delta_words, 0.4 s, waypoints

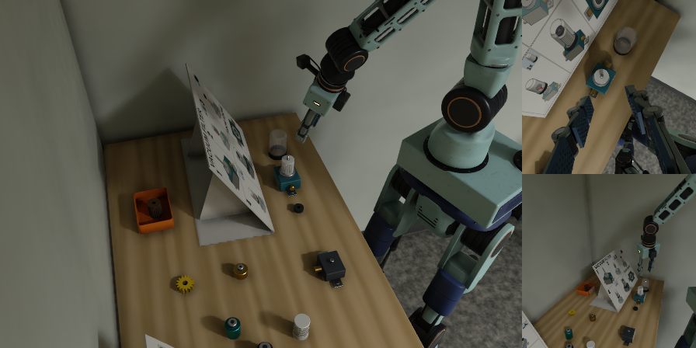R 120 773 955, -18 94 30, 52 -17 84, 50. Camera 1001, 0 70 71, 100 -1 0

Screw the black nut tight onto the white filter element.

R right 4 down 61 near 38 tipnear 9 ccw 21 tipright 10 open 1
